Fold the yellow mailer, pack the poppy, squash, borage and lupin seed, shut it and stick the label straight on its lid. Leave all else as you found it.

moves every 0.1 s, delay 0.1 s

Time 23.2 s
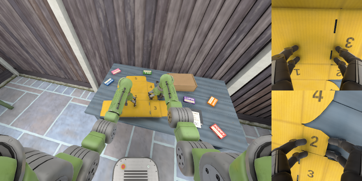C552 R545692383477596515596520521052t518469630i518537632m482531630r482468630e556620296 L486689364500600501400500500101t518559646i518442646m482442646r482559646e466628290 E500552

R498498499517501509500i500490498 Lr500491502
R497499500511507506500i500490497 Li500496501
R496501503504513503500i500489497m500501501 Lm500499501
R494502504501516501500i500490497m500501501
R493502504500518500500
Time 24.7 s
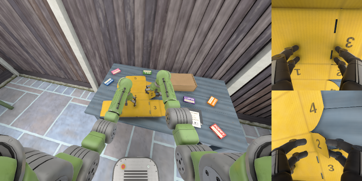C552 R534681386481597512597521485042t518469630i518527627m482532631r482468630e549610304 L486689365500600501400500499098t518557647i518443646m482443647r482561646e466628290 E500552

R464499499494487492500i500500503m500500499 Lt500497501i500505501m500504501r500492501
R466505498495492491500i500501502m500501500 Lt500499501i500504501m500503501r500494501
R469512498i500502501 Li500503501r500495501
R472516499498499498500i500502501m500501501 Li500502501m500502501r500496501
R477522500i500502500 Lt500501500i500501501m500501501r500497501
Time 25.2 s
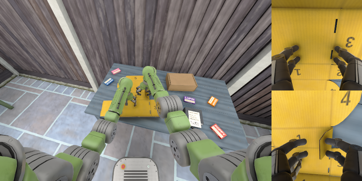C552 R518684384491600500600509500044t518469630i518529632m482531630r482468630e538604311 L487689364500600501400500500098t519557647i518443646m482443647r482559646e467628290 E500552

R482523501
R491517500 Lr500498501
Ri500501499
R499504500 Lm500500501
Lm500499500
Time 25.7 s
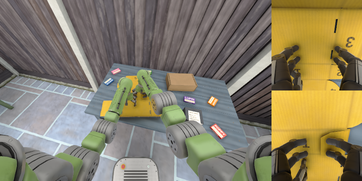C552 R512690385492600500600508501046t518469630i518530630m482532630r482468630e535603314 L487689364500600501400500500098t519557647i518443646m482443647r482559646e466628290 E500552

Ri500501501 Lr500498500
R500503499t500502500i500499501m500497501r500502500 Li500500501
R502499498502500500500t500501501i500497500m500497500r500503500
R504495495503500500500t500506499i500490498m500490498r500510498
R506491494504500499500t500510496i500484494m500484494r500516494
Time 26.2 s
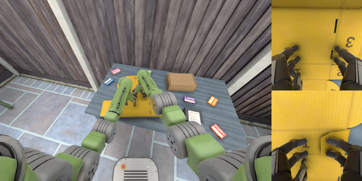C552 R513690384492600501600508501043t518470631i518529630m482530630r482470630e536606311 L487689364501600501400501500098t519556647i518442646m482443647r482559646e467628290 E500552

R507489494504499499500t500511496i500484494m500484494r500516494
R507489494504499499500t500510497i500487495m500487495r500513495
R507490494504499498500t500496503i500506505m500505505r500495505
R510493496504500498500i500508506m500507506r500493506
R514496497504500498500t500497503i500507505m500507505r500493505
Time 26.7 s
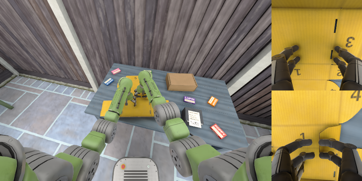C552 R516684381495599509600505503020t518479629i518516627m482516627r482484627e539611301 L487689364501600501400501500098t519556647i518442646m482442647r482559646e467628290 E500552

R517498499504500498500t500503501m500502502
R517498499504500498500t500507500i500498500m500498501r500502500
R516498499504501498500t500505499m500498499r500503499
R516499498504501498500t500506498i500494498m500494498r500507498
R516499498504500498500i500493497m500494497r500507497
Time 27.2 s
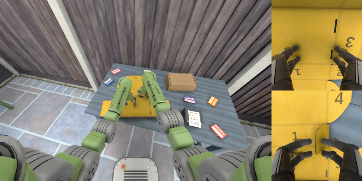C552 R525683380498599517600502502020t518482630i518519630m482519630r482482630e543615294 L487689364501600501400501500098t519556647i518442646m482443647r482559646e466628290 E500552

R515499499504500498500t500504498i500493497m500494497r500506497
R511499500503500499500t500504499i500494498m500494498r500505498
R506500500502500500500t500504499i500495499m500494499r500505499
R502500500502500500500t500500502i500500503m500500503r500501503
R502501500503500500500t500502503i500499504m500499504r500501504
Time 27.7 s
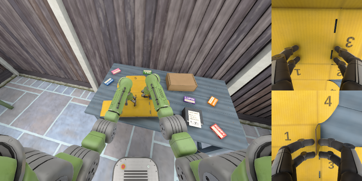C552 R531682380499597522600500502005t518489628i518510627m482510627r482490627e545617290 L487689364501600501400501500098t519556647i518442646m482443647r482559646e466628290 E500552

R502500501503500500500t500502502i500499503m500499503r500501503
R502501500502500500500t500504501i500496501m500497501r500503501
Rt500505500i500495500m500495500r500505500
R500500500501501500500i500495500m500495500r500505500
R498498495503503500500t500500499i500498499m500499499r500501499
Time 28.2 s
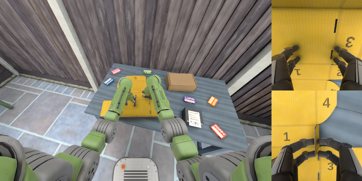C552 R531682380499597526600500502000t518492631i518508631m482508631r482493630e545619288 L487689364501600501400501500098t519556647i518442646m482443647r482559646e466628290 E500552

R496497489505506501500t500505495i500490493m500492494r500508494
R494498485507507501500t500511491i500482486m500485488r500515488
R494499484507508501500t500514489i500479483m500481485r500519485
R494501484507508501500t500514490m500482487r500518487
R493502484507507501500i500478483m500481487r500519487
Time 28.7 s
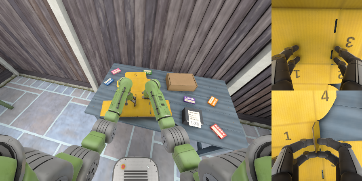C552 R530681374502593536600502491000t518492630i518508631m482506629r482494629e546623276 L487689364501600500400501500098t519557647i518442647m482443647r482559646e466628290 E500552

R493505484507507501500
R493507484507507502500
R493509484507508502500
R493510485507508502500
R493512486507507502500
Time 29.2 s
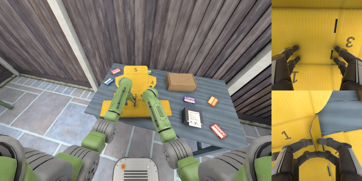C552 R527682368506588548597506478001t518492631i518508631m482506629r482495629e547627264 L487689364501600500400501500098t519557646i518443647m482443647r482559646e466628290 E500552

R493514487507507502500
R493515489506507501500
R493516491506507501500
R495516493505505501500
R496516495504503501500
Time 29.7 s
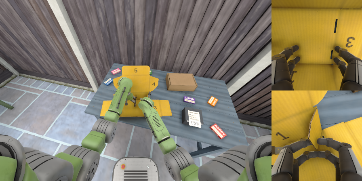C552 R525687363511581557594510467000t518492631i518508630m482506629r482495629e548631257 L487689364501600500400501500098t519557646i518443647m482443647r482559646e466628290 E500552

R497516497502501501500
R497516498501501501500
R498514499i500479486
hold
hold
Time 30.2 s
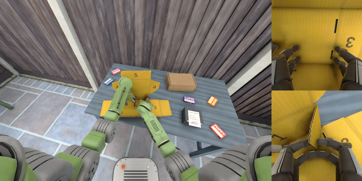C552 R524690363512579561593513465000t518492631i518508629m482506629r482495628e548632257 L487689365501600501400501500098t518557646i518443647m482443647r482559646e466628291 E500552

R498515498495500501500 L491503494499500500500
R498515497492501502500 L481493492
R498515497493501502500 L472487495500500498500i500501500
L466486498500500497500t500496500i500505500m500504500r500496501
L460491499500500496500t500488500i500517500m500516501r500484501
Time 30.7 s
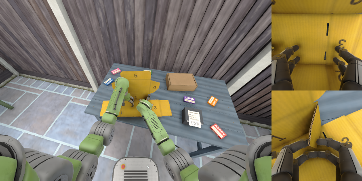C552 R524690362512583555592512463000t518491630i518507628m482506629r482495628e547631258 L479685362503600500400503500098t518557647i518443647m482442647r482557646e461629286 E500552

L458495499500500496500t500496500i500502499m500504500r500495500
L456497500500500496500t500494500i500504500m500506500r500493500
L456499500500499496500t500495500i500504498m500506497r500493495
L456498500500499496500t500493499i500511492m500510493r500489491
L457498500499500496500t500493495i500512490m500512489r500488487
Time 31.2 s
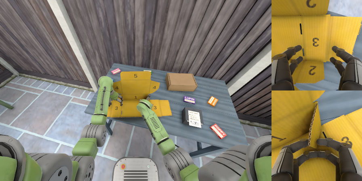C552 R524690362512583555592512463000t518492630i518507628m482506629r482495628e548631258 L457683361510599501401510499077t518547647i518454646m482455646r482544645e452629285 E500552

L458498501499500497500t500492491i500512486m500512486r500492490
L461499504500500497500t500492490i500504493m500504493r500496493
L468500511500500497500i500504494m500504494r500497496
L476501519500500497500t500497496
L486502529500500498500t500499498
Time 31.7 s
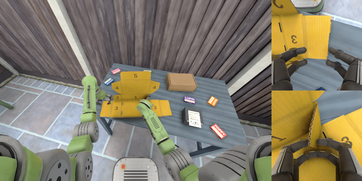C552 R524690362512583555592512463000t518492630i518507628m482506629r482495628e548631258 L438682364517599500401517500052t518535636i518467632m482468632r482532632e444626291 E500552

L494503536t500498497
L500504540500500499500t500497496
L505504538t500495499i500506498m500506498r500494498
L512505531501499499500t500491499i500514494m500514495r500486494
L520506522t500499499i500499500m500499500r500501500
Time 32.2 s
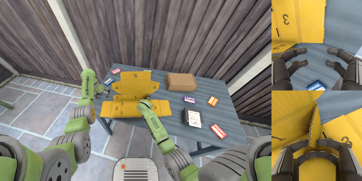C552 R524690362512583555592512463000t518492630i518507628m482506628r482495628e548631258 L437684381520598499402520500043t518531632i518471630m482472630r482529630e441613309 E500552

L525507511t500502498
L527506504501500500500
L522505500
L516503497r500501500
L509502484
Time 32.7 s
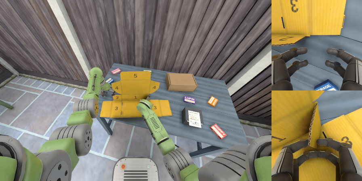C552 R524690362512583555592512463000t518492630i518507628m482506628r482495628e548631258 L448686386521598500402521499046t518531630i518469631m482469630r482531631e446614310 E500552

L505502470
L503501462
L505500462500500501500
L515499465505500504500
L527498470510499508500
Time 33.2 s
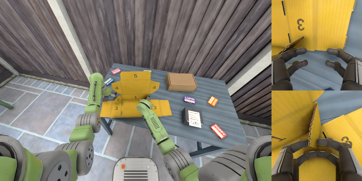C552 R524690362512583555592512463000t518492630i518507628m482506628r482495628e548631258 L451686370519598502402519499047t518531630i518469631m482469630r482531631e450627290 E500552

L539495478509499513500
L547493487506500516500
L551495501503500511500
L548499510
R501514498498499500500 L532501516
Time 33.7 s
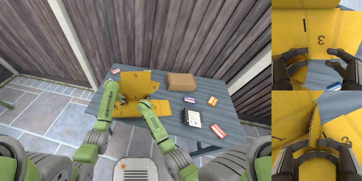C552 R524690362512583555592512463000t518492630i518507628m482506628r482495628e547631258 L472684364500599514400500499046t518531630i518469631m482470630r482531631e461631281 E500552

L516501516m500499501
L505501510
L501500504m500498501
R501514497 L500500502
hold
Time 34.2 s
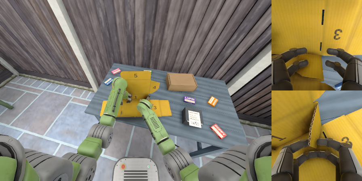C552 R524690362512583555592512463000t518492630i518507628m482506628r482495628e548631258 L478684368500599514400500500046t518531630i518469631m482470631r482531631e463629285 E500552

Lm500497500
hold
L499497500t500502502i500497503m500493503r500503503
L491480489497500493500t500506508i500491511m500485512r500509511
L481462477494500485500t500514516i500490514m500483517r500510514
L473456470492501479500t500513514m500485514r500508511
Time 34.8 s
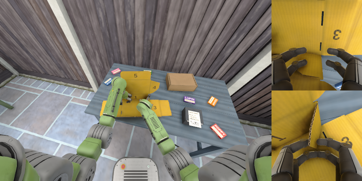C552 R523690362511583555592512463000t518492630i518507628m482506628r482495628e547631258 L476679365506599512400506500057t518535636i518462637m482460638r482537637e459628282 E500552

L470462466491502476500t500509508i500493507m500488509r500507507
L468473459491503473500i500495503m500498503r500505503
L467485452491504471500t500502500m500504499
L469498446491504470500t500500499i500499500m500507497
L474508444492503471500
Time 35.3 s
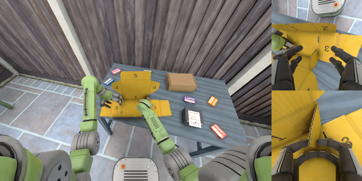C552 R524690362512583555592512463000t518492630i518507628m482506628r482495628e548631258 L462664344549587498413550500078t518547647i518453647m482450649r482547647e448623271 E500552

L486517449493502475500
L499523457493501480500
L513524470493499485500
L521521482495498490500
L522515493497498495500
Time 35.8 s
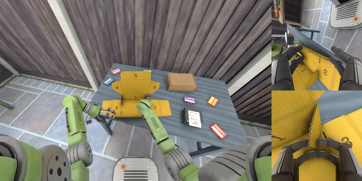C552 R524690362512583555592512463000t518492630i518507628m482506628r482495628e548631258 L461672322578562489437577493077t518547647i518453647m482453647r482547647e447625261 E500552

L518509502498497499500
L512504515499491500500
L507501526501485500500
L504501532502482501500
L506500532502482501500
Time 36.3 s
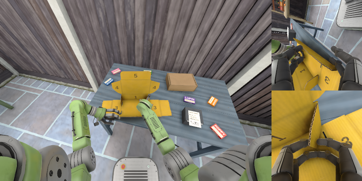C552 R524690362512583555592512463000t518492630i518507628m482506628r482495628e548631258 L468676328580560500441579483077t518547647i518453647m482453647r482547647e449630259 E500552

L518500524500484500500
L529499515498489499500
L528500510500498499500r500498500
L520500510504507501500
L521502506507514502500r500495500
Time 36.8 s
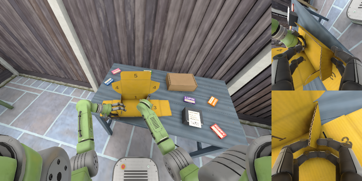C552 R524690363512583555592512463000t518492630i518507628m482506628r482495628e548631259 L478675338579560513444579474077t518546647i518453647m482453647r482550646e451632258 E500552

L527502501509519502500
L534501496508525500500r500494501
L536500494506528499500r500494501
L525501496504520499500r500495501
L509500499502508500500
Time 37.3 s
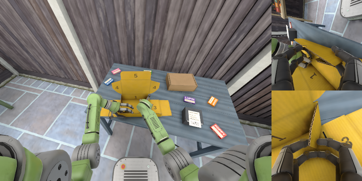C552 R524690362512583555592512463000t518492630i518507628m482506628r482495628e548631258 L493676337578561490439579506078t519548646i518453647m482453647r482546647e452631267 E500552

L494499502500498500500
L485499504500492500500
L480499505500489500500t500499500
L477498505500490500500r500500499
L466491505500494500500r500501499
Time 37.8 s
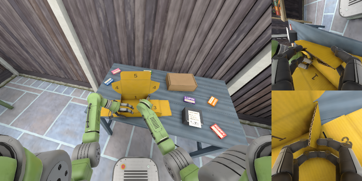C552 R524690362511583555592512463000t518492630i518507628m482506628r482495628e548631258 L487676338579562498438579502076t519546647i518453647m482453647r482544647e451631264 E500552

L454485504r500502499
L450485505500500502500r500503500
L453489506500501504500t500501500
L457495507500501507500
L461500509500502511500t500497499i500503500m500503500r500497498
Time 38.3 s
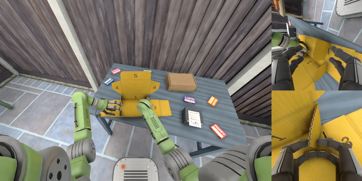C552 R524690362512583555592512463000t518492630i518507628m482506628r482495628e548631258 L465669340577564501436577500077t519546647i518453647m482453647r482546646e445626269 E500552

L467509513501504517500t500492493i500509493m500508493r500491491
Re500504499 L472516517502505522500t500489488i500512487m500512487r500487486e497487517
L475521519502506525500t500489486i500512485m500512485r500489487e501491516
Re501501499 L475521519502506527500t500490496i500506500m500507500r500494500e504501515
L475523518502506527500t500503503i500500498m500500498r500500498
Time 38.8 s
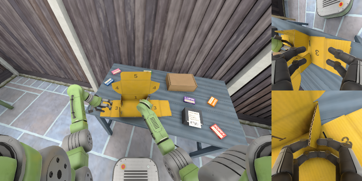C552 R524690362512583555592512463000t518492630i518507628m482506628r482495628e548631258 L448677347552586497415552507050t519533634i518467633m482467634r482532633e443623278 E500552

L476521519503506526500t500503501i500501496m500501496r500499497
L481518515502505522500t500502497i500501494
L487513511502504517500t500496493i500501496m500501496
L493507506501502510500t500493497i500508498m500508498r500492497
Lt500500499i500500499m500500501r500501500
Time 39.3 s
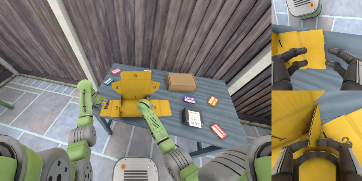C552 R524690362512583555592512463000t518492630i518507628m482506628r482495628e548630258 L437686354517598497403517516047t519532632i518469631m482469630r482531631e445626282 E500552

L500500501t500499501i500504499m500504499r500497499
Lt500501499i500496501m500496501r500504501
Lm500497500
hold
L501501501
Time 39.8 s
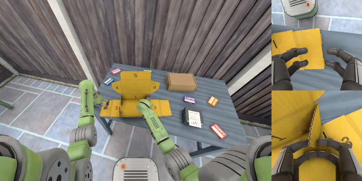C552 R524690362512583555592512463000t518492630i518507628m482506628r482495628e548630258 L436686355515599497403516516046t519531631i518469631m482469631r482531630e445626282 E500552

L501502502
hold
hold
hold
L500511498
L499521496
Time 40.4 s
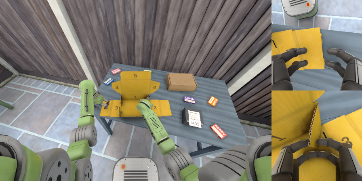C552 R524690362512583555592512463000t518492630i518507628m482506628r482495628e548630258 L436687355516599497403516516046t519531631i518469631m482469631r482531630e445627282 E500552

L500519497500499500500
L503509500
L507503500
L509503500t500501500
L509502500
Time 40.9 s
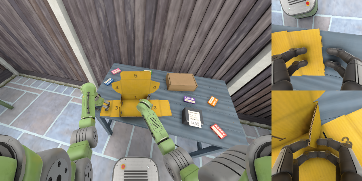C552 R524690362512583555592512463000t518492630i518507628m482506628r482495628e548630258 L437692354515599498402515515046t519531630i518469631m482469631r482531630e446629281 E500552

L507502500501500499500
L504500499507501496500
L502498498513501492500r500499501
L501497498516501489500r500498500
L501497498517501489500t499500501r500497500
